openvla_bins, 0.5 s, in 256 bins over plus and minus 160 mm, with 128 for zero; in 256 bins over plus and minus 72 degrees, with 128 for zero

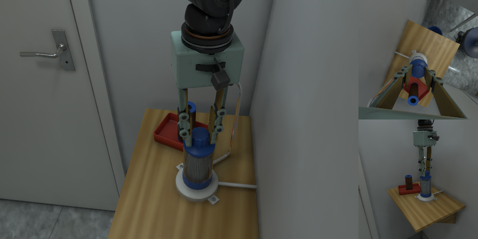R 48 32 707, 0 72 69, -99 11 -11, 42. Camera 711, 0 -72 -69

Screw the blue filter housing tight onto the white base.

128 128 128 128 184 182 49
